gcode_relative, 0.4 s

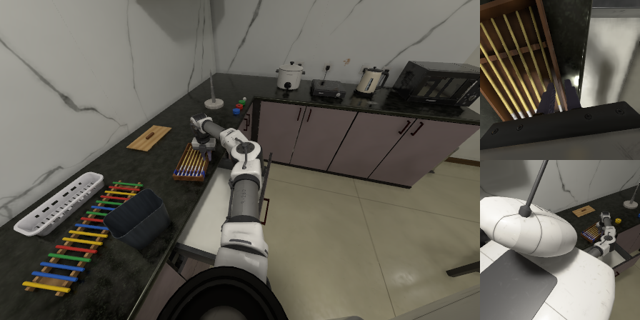R 919 1 895, 1 -1 -100, -29 -96 1, 20. Base. Head -14 43. Camera 250 -20 1479, 71 -17 -68, -24 -97 0

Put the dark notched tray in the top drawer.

G91 G1 X0.0 Y0.0 Z0.0 A0.0 B0.0 C0.0 S0.0
